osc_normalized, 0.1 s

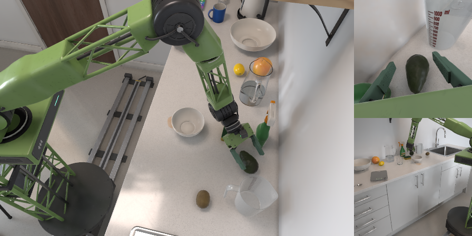R 982 -52 69, 51 -66 -54, -79 -61 0, 94. Base. Camera 699 -491 1001, -2 56 -83, 100 2 -1

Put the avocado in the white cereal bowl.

[0.013, -0.025, -0.070, 0.000, 0.000, 0.000, -0.80, 0.000, 0.000, 0.000]
